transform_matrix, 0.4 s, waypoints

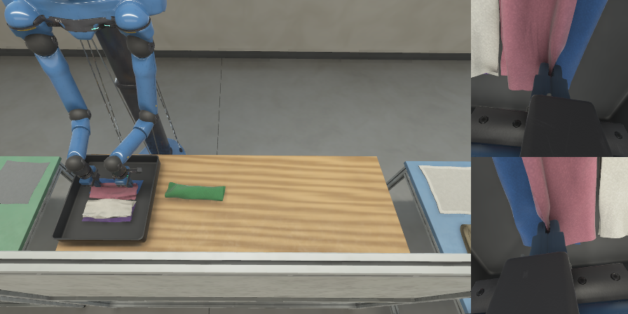R 490 -90 48, -4 0 -100, 100 1 -4, 4. L 488 80 48, -3 0 -100, -100 0 3, 5. Base. Camera 1088 640 1278, -54 0 -84, -2 100 1
right matrix: -0.012 0.999 -0.035 0.490 1.000 0.012 0.004 -0.090 0.004 -0.035 -0.999 0.048; gripper: 0.004
left matrix: 0.005 -0.999 -0.032 0.488 -1.000 -0.005 -0.004 0.080 0.004 0.032 -0.999 0.048; gripper: 0.005
base: 0.000 0.000 0.000

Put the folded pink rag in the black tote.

right matrix: -0.011 0.997 -0.070 0.482 1.000 0.012 0.004 -0.091 0.004 -0.070 -0.998 0.045; gripper: 0.002
left matrix: 0.005 -0.998 -0.068 0.480 -1.000 -0.005 -0.004 0.080 0.003 0.068 -0.998 0.045; gripper: 0.003
